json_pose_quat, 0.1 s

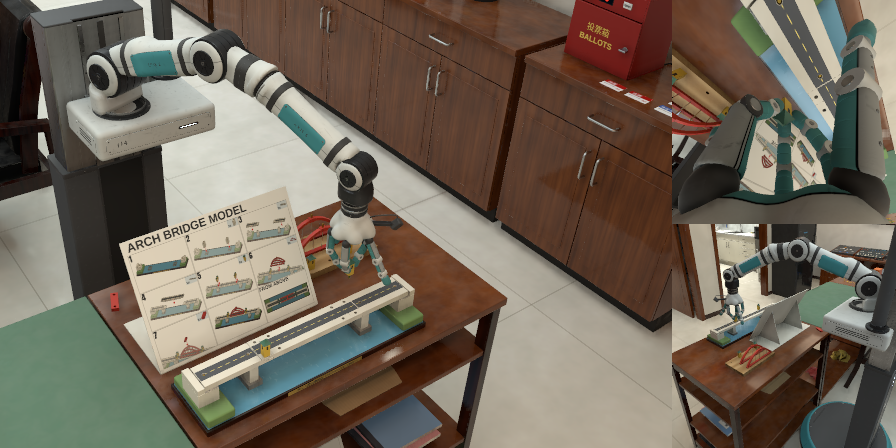R 725 243 158, -1 0 -100, 0 -100 0, 13, tips 0 -14 147, 97 -31 142, 9 12 147, -9 13 146, -91 -29 145. Base. Camera 1838 -692 1310, -64 51 -58, 59 80 5
{"arm": {"position": [0.725, 0.243, 0.158], "rotation": [0.000, 1.000, 0.000, -0.003], "gripper": 0.013, "thumb": [0.000, -0.014, 0.147], "index": [0.097, -0.031, 0.142], "middle": [0.009, 0.012, 0.147], "ring": [-0.009, 0.013, 0.146], "little": [-0.091, -0.029, 0.145]}, "base": [0.000, 0.000, 0.000]}

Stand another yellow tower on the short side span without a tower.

{"arm": {"position": [0.754, 0.210, 0.155], "rotation": [0.001, 1.000, 0.004, -0.004], "gripper": 0.000, "thumb": [0.000, -0.005, 0.143], "index": [0.099, -0.032, 0.141], "middle": [0.005, 0.005, 0.143], "ring": [-0.005, 0.006, 0.143]}}
